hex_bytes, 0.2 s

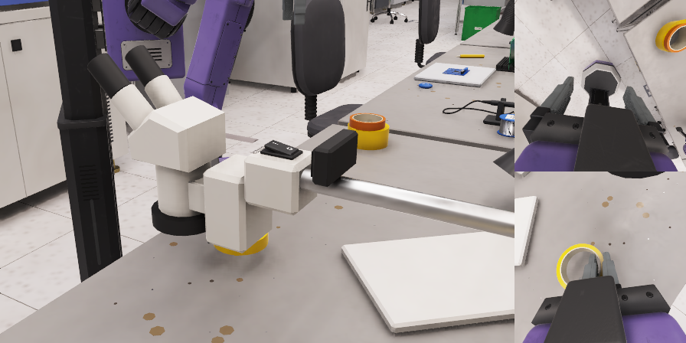R -64 431 802, 21 68 -70, -96 -1 -29, 13. L 98 195 1602, 0 100 0, 24 0 -97, 94. Camera 482, 0 38 93, 100 0 0

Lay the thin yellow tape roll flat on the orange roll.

8075917C78B77F577EFFF800800800800800800000
